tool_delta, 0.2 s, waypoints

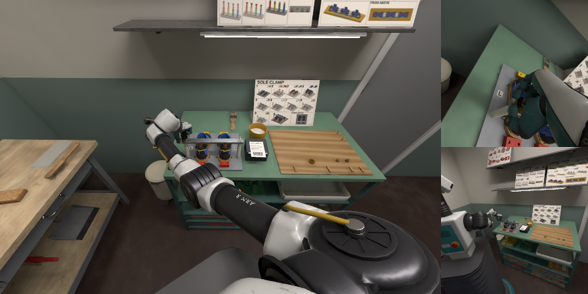R -195 560 611, 0 100 1, 17 -1 98, 5, tips 18 33 104, 19 61 107, 7 45 69, -10 42 62, -22 41 56. Base. Head -30 45. Camera 709, 0 71 71, 100 0 0

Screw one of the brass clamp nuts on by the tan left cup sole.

R495500500500500500510t490495502i509507502m500500499r500500499l500500500 B500500500 E501500
